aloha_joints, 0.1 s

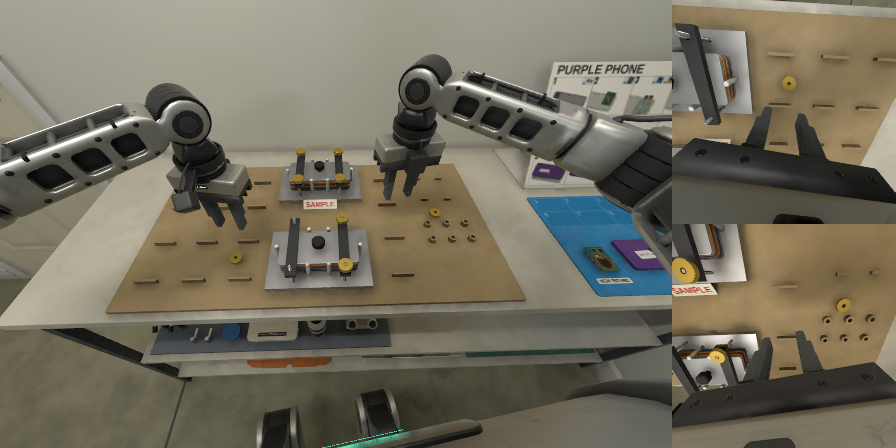R joints 73 42 -72 93 78 -97 46, 479 -205 118, 0 0 -100, 5 -100 0, 33. L joints 75 34 -78 95 78 -95 41, 463 134 108, 0 1 -100, 32 95 0, 34. Torso joints 366. Base. Head -10 50. Camera 116 -13 475, 63 -11 -76, -17 -99 0
[1.314, 0.588, -1.365, 1.661, 1.362, -1.655, 0.720, 0.31, 1.270, 0.734, -1.255, 1.630, 1.358, -1.691, 0.798, 0.30, 0.366, 0.000, 0.000, 0.000, -0.169, 0.871]

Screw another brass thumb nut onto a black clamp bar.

[1.311, 0.589, -1.362, 1.657, 1.365, -1.650, 0.719, 0.31, 1.291, 0.789, -1.291, 1.607, 1.375, -1.654, 0.337, 0.30, 0.366, 0.000, 0.000, 0.000, -0.169, 0.871]
